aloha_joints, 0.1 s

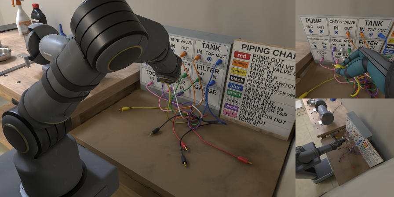R joints 81 40 72 121 45 8 -42, 524 -1 178, 19 66 -72, 97 -24 4, 3, tips 18 27 105, 13 48 106, 5 38 52. Torso joints 543. Base. Camera -118 -407 550, 69 51 -51, 59 -81 -1
[1.416, 0.694, 1.259, 2.116, 0.788, 0.137, -0.734, 0.04, 0.018, 0.027, 0.105, 0.013, 0.048, 0.106, 0.005, 0.038, 0.052, 0.543, 0.000, 0.000, 0.000]

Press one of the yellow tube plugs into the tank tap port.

[1.468, 0.574, 1.366, 2.170, 0.960, -0.158, -0.570, 0.00, 0.018, 0.045, 0.099, 0.016, 0.030, 0.099, 0.005, 0.038, 0.053, 0.543, 0.000, 0.000, 0.000]
